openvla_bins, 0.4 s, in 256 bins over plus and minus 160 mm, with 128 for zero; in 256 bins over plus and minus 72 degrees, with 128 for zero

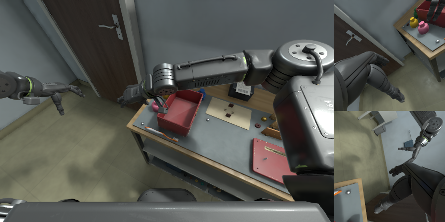R -128 -28 481, -17 22 96, -98 7 -19, 81, tips 13 -11 103, 20 89 104, 5 90 105, -8 34 55, -18 33 50. L -370 -30 470, 0 61 79, -34 74 -58, 81, tips 13 10 103, 18 -89 104, 3 -90 105, -11 -90 102, -24 -88 86. Base. Head 0 52. Camera 1311, 0 -61 -79

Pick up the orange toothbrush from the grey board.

142 163 119 97 144 133 255 128 128 128 128 128 128 128 128 128 128 128 128 128 128 128 128 128 128 128 128 128 255 128 128 128 128 128 128 128 128 128 128 128 128 128 128 128 128 128 128 128 128
